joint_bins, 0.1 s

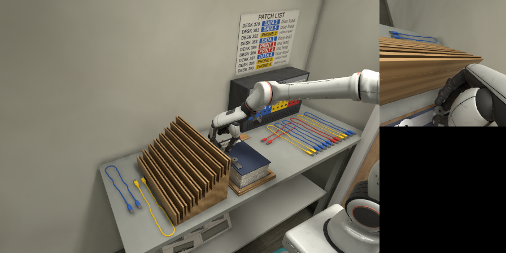R joints -18 -6 116 15 44 -54, 523 234 122, 0 1 -100, 72 69 1, 17, tips 21 47 176, 33 86 177, 9 85 177, -14 61 79, -31 59 73. Torso joints 345. Base. Camera -99 695 705, 76 -37 -53, -45 -89 -1

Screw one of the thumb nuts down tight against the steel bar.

122 125 131 107 121 164 4 128 128 128 128 128 128 128 128 128 128 128 128 128 128 128 128 128 128 128
